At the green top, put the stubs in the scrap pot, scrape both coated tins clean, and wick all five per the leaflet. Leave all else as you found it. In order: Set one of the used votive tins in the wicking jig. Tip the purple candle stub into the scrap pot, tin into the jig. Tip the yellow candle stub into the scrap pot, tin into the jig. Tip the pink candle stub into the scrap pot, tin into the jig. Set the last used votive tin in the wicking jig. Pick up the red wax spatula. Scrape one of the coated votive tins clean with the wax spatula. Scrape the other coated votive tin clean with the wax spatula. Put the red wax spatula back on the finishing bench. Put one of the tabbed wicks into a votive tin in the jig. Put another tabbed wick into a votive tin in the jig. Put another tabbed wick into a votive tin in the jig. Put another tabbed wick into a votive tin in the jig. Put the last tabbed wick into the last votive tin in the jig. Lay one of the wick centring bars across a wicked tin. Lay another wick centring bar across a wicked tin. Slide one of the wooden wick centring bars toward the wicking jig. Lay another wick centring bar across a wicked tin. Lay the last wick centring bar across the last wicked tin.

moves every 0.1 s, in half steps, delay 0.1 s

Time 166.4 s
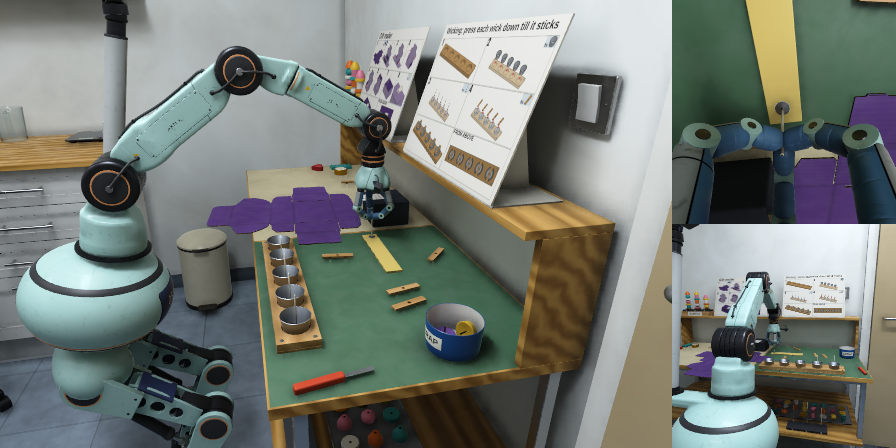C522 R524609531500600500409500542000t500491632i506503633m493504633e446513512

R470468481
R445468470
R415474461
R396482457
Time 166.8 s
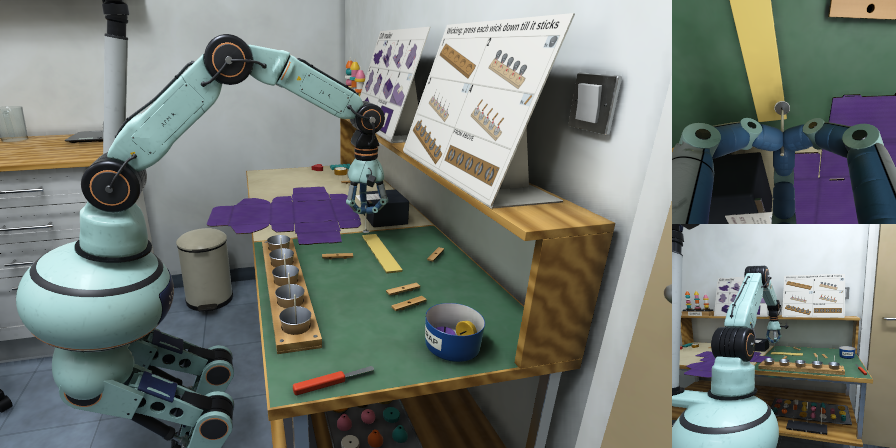C522 R518603528501600500409500542000t500491632i506503633m493504633e440505510

R386484457
R384486458
R382490459
R381492460
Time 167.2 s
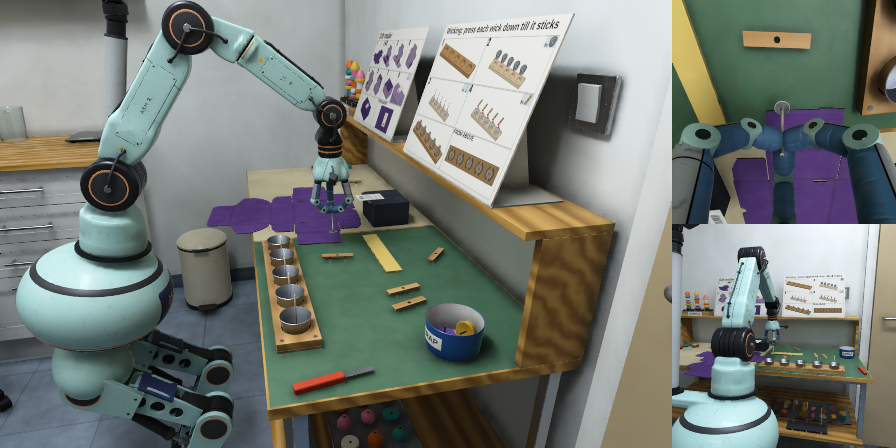C522 R494600519501600501409501542000t500491632i506503633m493504633e422490505

R385492463
R395492467
R422496478
R452498487
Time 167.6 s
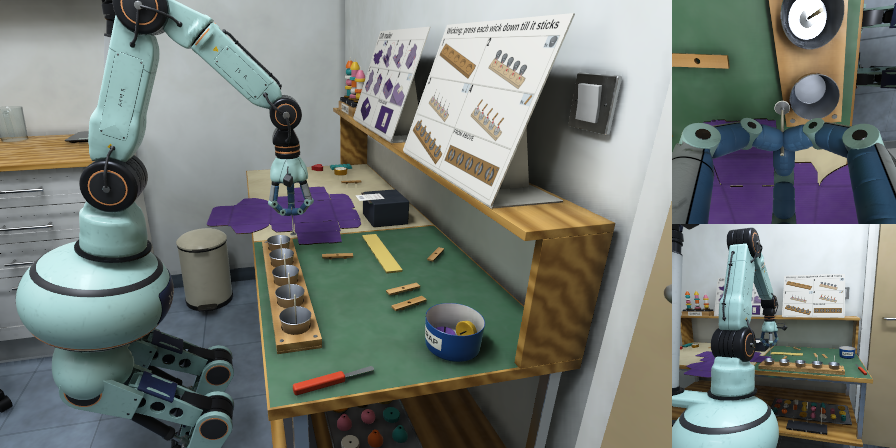C522 R470598511501600501409501542000t500491632i506503633m493504633e402481500

R478498493
hold
hold
R502510499499500503500
